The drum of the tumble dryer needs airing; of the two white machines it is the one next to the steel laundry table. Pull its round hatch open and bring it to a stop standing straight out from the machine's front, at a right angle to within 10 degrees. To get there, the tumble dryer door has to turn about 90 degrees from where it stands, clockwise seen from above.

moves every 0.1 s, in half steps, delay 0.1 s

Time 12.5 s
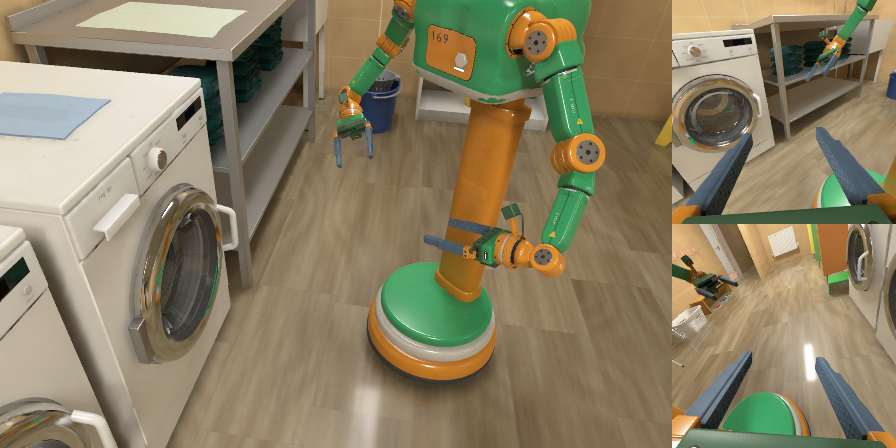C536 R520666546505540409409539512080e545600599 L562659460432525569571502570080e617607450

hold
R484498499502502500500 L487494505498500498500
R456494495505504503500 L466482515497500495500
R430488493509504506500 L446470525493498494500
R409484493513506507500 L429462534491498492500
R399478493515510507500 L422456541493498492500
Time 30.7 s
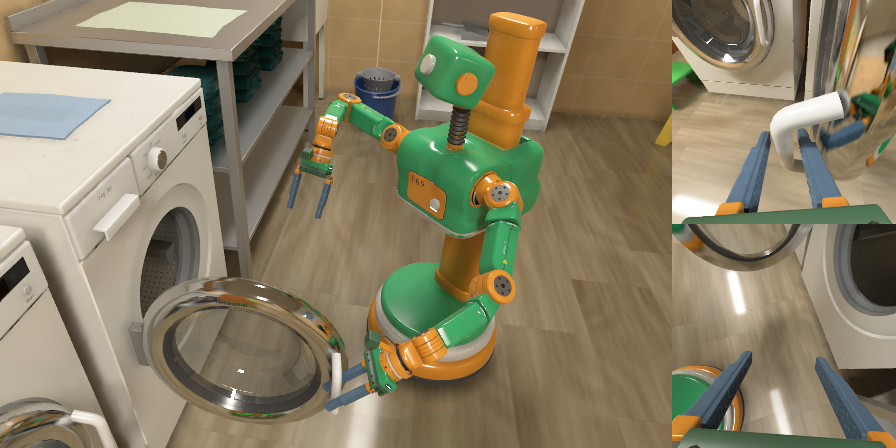C536 R486696525475587457414500551080e516649600 L504718396420559491489500599034e590678435

L573480505
L578482498500500500514
L578490490
L568498486502502500533
L554502485
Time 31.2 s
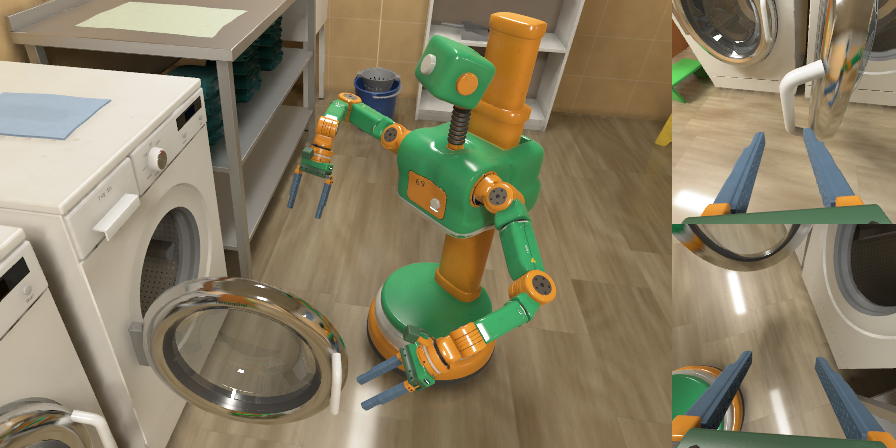C536 R486696525475587457414500551080e516649600 L523714395420559490489501599048e610677433

L535502489
L515502495
L504500499
hold
hold
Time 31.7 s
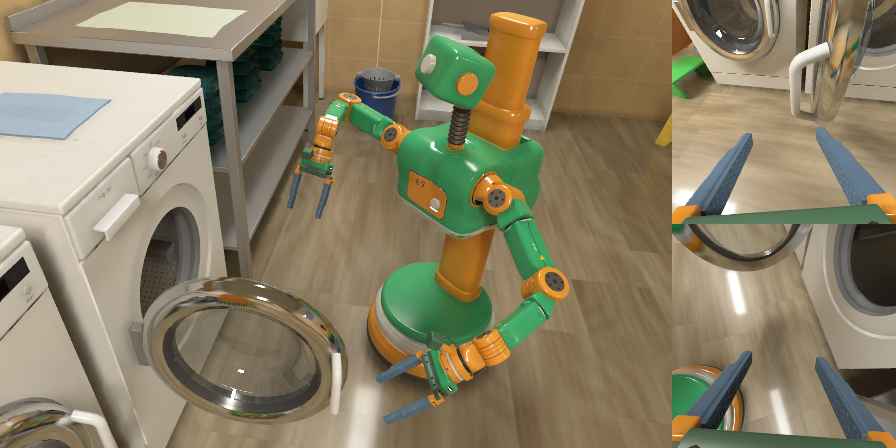C536 R486696525475587457414500551080e516650600 L531714393420559492490500599080e615675434

hold
hold
L500500502
hold
hold
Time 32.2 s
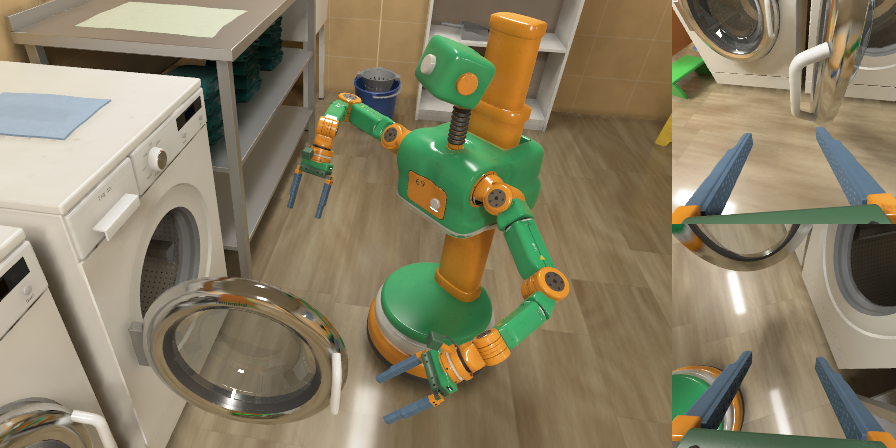C536 R486696525475587457414500551080e516650600 L531714393420559492490500599080e615675434

hold
hold
hold
hold
hold
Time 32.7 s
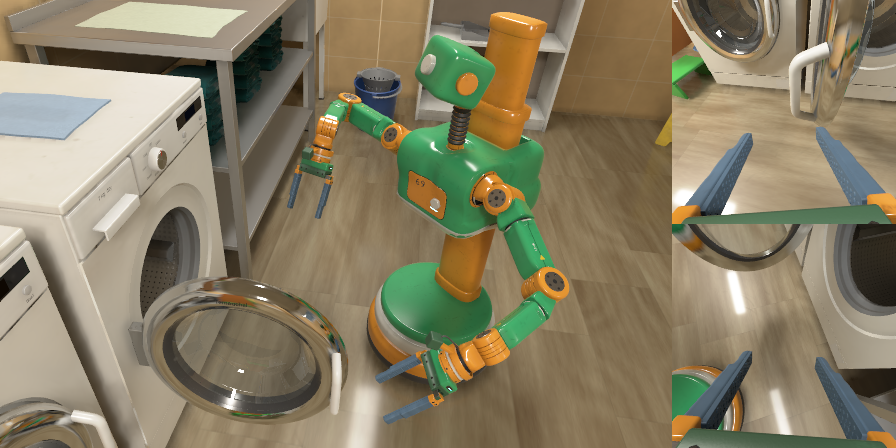C536 R486696525475587457414500551080e516650600 L531715393420559492490500599080e615675434

done
